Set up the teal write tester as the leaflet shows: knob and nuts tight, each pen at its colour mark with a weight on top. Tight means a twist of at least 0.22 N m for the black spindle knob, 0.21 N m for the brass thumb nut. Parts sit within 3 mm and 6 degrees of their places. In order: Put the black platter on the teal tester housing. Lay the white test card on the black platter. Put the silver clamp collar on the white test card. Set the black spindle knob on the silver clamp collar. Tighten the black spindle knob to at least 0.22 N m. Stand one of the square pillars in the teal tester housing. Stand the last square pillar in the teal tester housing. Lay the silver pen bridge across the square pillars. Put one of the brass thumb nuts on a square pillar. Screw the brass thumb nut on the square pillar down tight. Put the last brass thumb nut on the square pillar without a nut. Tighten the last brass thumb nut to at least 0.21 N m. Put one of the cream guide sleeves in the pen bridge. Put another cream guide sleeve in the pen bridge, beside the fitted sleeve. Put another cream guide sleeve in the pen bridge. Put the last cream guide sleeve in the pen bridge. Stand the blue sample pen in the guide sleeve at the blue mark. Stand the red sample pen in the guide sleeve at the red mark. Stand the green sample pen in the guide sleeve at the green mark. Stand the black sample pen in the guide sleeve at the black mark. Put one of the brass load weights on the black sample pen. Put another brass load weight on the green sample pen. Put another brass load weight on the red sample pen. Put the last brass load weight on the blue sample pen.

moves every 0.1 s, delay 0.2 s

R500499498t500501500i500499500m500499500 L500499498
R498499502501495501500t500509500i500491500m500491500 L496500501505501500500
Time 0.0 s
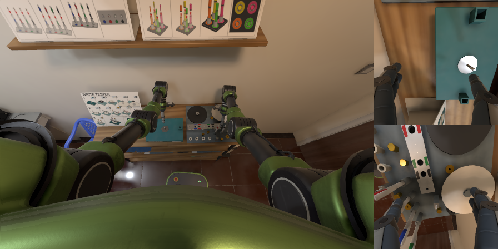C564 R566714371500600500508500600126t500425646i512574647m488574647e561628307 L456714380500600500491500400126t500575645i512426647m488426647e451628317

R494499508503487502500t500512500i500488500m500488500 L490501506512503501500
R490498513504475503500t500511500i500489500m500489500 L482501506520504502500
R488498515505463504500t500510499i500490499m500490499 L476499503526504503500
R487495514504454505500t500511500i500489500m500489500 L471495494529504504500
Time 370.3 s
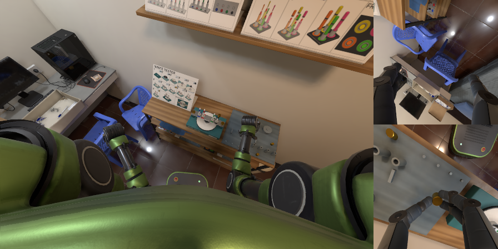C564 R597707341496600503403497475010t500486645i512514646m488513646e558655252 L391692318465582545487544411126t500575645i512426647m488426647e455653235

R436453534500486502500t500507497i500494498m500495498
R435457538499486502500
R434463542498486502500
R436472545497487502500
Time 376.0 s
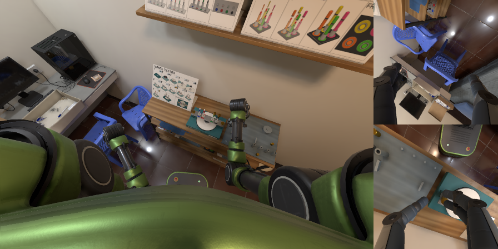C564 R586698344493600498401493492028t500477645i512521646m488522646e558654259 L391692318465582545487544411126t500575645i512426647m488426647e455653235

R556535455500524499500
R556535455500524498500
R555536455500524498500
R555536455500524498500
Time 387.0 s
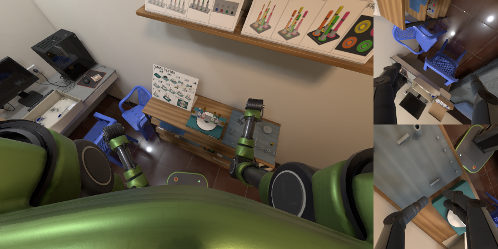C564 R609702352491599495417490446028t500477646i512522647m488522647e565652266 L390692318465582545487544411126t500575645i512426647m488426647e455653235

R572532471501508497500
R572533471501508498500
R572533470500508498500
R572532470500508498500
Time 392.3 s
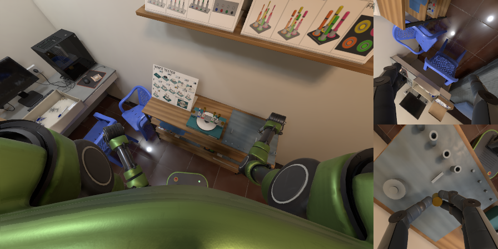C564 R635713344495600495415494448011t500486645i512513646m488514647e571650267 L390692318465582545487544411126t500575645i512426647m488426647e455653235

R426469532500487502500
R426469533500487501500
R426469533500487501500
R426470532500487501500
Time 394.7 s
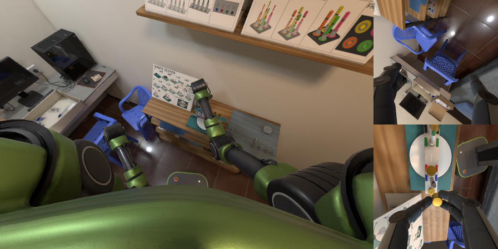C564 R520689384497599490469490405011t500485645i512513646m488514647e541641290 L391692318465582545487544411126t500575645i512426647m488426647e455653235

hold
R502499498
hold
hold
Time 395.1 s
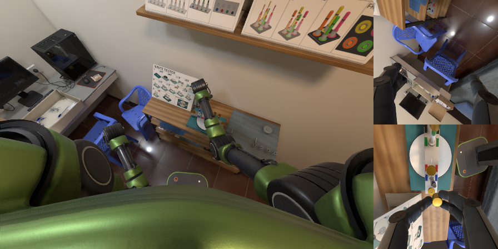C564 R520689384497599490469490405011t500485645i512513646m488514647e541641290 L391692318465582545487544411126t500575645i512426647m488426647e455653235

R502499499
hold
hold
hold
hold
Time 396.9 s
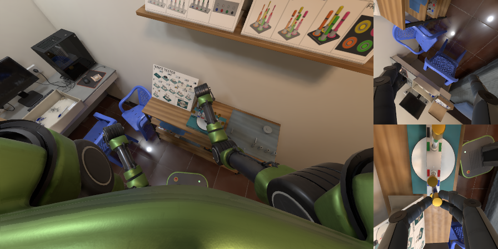C564 R525692382497600495469495405011t500485645i512513646m488514647e544644285 L391692318465582545487544411126t500575645i512426647m488426647e455653235

hold
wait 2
R501501499
R501503499m500497499
R501503499t500501500i500499500m500499500
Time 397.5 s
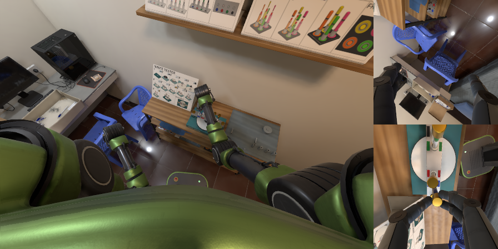C564 R525693382497600495469495405011t500485645i512513646m488514647e544644285 L391692318465582545487544411126t500575645i512426647m488426647e455653235

R501502499500501500500t500499500i500501500m500501500
Rt500498500i500502500m500502500
Rt500496500i500504500m500503500
Rt500495500i500505500m500504500
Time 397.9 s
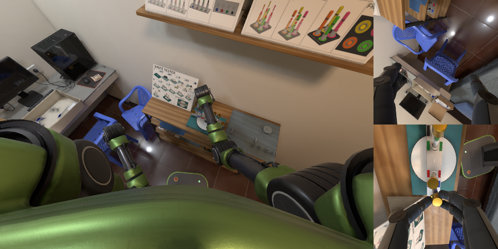C564 R525694382497600495469495405013t500485646i512514646m488515647e544644285 L391692318465582545487544411126t500575645i512426647m488426647e455653235

Rt500492500i500508500m500508500
Rm500506500
hold
hold
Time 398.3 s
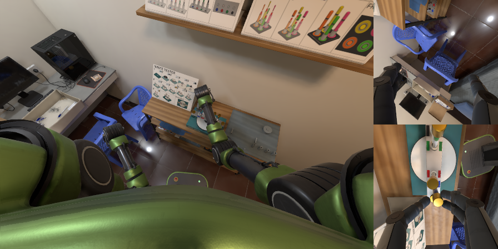C564 R525695382497600495468495405025t500478646i512520646m488521647e544644285 L391692318465582545487544411126t500575645i512426647m488426647e455653235

Ri500501500
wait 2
R500493498
R501482498
R505473491501504500500t500492500i500508500m500508500
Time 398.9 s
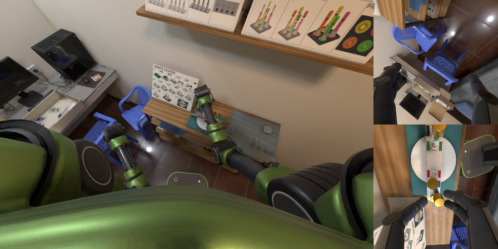C564 R525695382497600495468495405031t500475646i512523646m488523647e544644285 L391692318465582545487544411126t500575645i512426647m488426647e455653235

R513470479501511500500t500483500i500517500m500517500
R522476462500518500500t500477500i500524500m500524500
R531485448500525500500
R537494438500530500500i500511500
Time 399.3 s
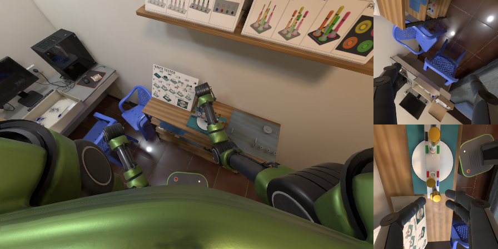C564 R527687378497600496462496408051t500465646i512533647m488533647e545646280 L391692318465582545487544411126t500575645i512426647m488426647e455653234

R540501433499533500500m500504499
R541505431499533500500
R541507431499533500500
R536507438499530500500
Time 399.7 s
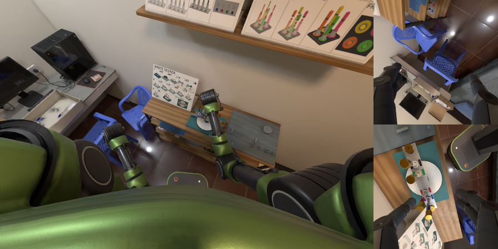C564 R539684359495600498433495426079t500452646i512547647m488548647e550653264 L391692318465582545487544411126t500575645i512426647m488426647e455653235

R529506449499525500500
R520504465499517499500
R511503481
hold
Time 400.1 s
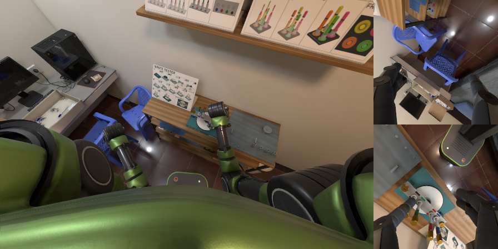C564 R551687338494600500412495453079t500452646i512547647m488548646e554655249 L391692318465582545487544411126t500575645i512426647m488426647e455653235

hold
R500500498500501500500
hold
R500499498
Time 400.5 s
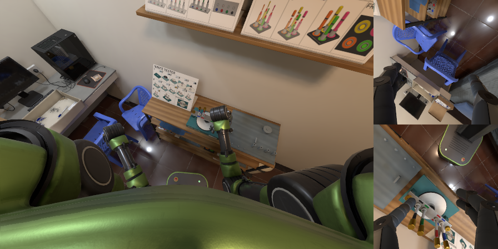C564 R552687337495600499411495455079t500452646i512547647m488548646e554655248 L391692318465582545487544411126t500575645i512426647m488426647e455653235

hold
hold
hold
hold
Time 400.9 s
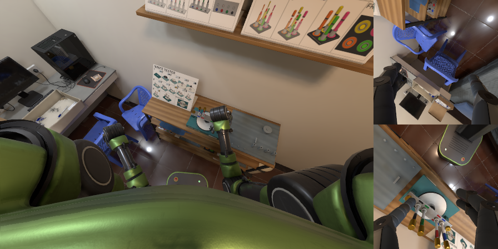C564 R552687336495600499410495456079t500452646i512547647m488548646e554655248 L391692318465582545487544411126t500575645i512426647m488426647e455653235

hold
hold
hold
hold
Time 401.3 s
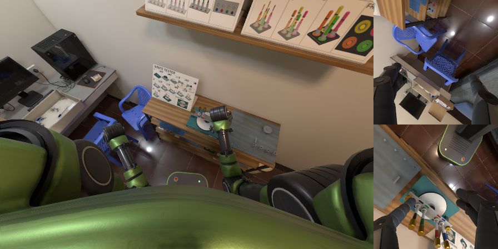C564 R552687337495600499410495456079t500452646i512547647m488548646e554655248 L391692318465582545487544411126t500575645i512426647m488426647e455653235

hold
hold
hold
hold
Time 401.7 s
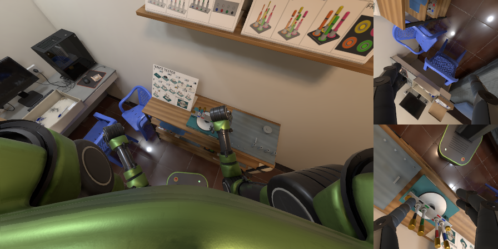C564 R552687336495600499410495456079t500452646i512547647m488548646e554655248 L391692318465582545487544411126t500575645i512426647m488426647e455653235

done
